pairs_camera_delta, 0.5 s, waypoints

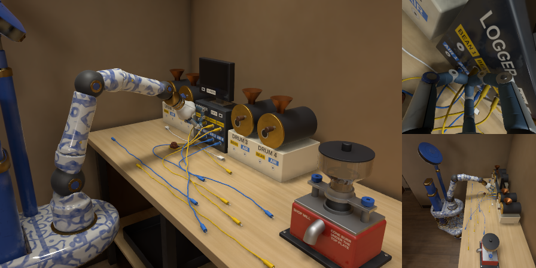R 0 -46 1579, 60 51 61, 76 -11 -65, 2, tips 0 -10 132, 5 3 129, -9 5 132. Base. Camera 599, -1 -94 -34

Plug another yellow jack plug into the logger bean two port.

position x=-1 y=+0 z=+0 rotation rx=+0.2 ry=+0.1 rz=-0.2 grip=-2 thumb thumb_x=+0 thumb_y=+10 thumb_z=-7 index index_x=-8 index_y=-4 index_z=-6 middle middle_x=+14 middle_y=-9 middle_z=-12 | base forward=+1 left=+0 turn_left=+0.0
